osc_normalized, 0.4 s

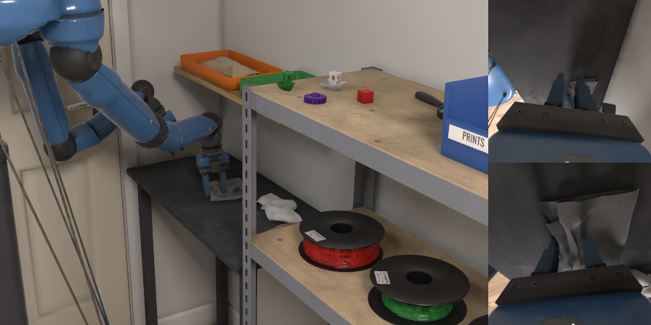R 580 85 14, 6 -2 -100, 97 -25 7, 43. L 526 255 111, 42 -17 -89, 86 -25 45, 23. Base. Camera -366 -1725 899, 47 81 -36, 86 -50 0

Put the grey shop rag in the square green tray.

[0.008, -0.002, 0.000, 0.010, -0.015, 0.001, 0.21, 0.000, 0.000, 0.000, 0.000, 0.000, 0.000, 0.52, 0.000, 0.000, 0.000]
